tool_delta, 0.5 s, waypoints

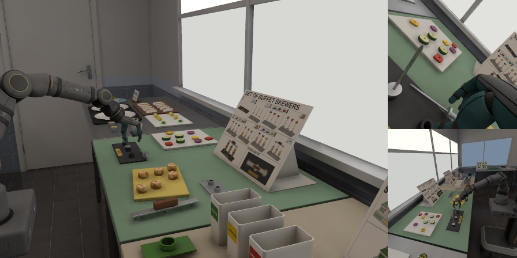R -251 394 1337, 1 100 6, 93 -3 37, 24, tips 12 14 105, 13 64 106, 5 36 63. Base. Camera 473, 0 25 97, 100 1 0

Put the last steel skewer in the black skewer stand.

R485535510496439492499t500500500i500500500m500500500 B500500500
